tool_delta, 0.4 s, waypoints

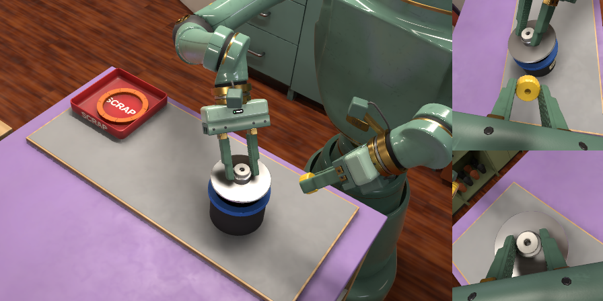R 71 706 617, 18 76 -62, -96 -1 -28, 35. L 186 664 562, -67 72 17, 59 39 71, 32. Base. Camera 847, 4 73 68, 100 -6 0

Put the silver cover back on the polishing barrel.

R490499512500500500465 L500500500500500500490 B500500499
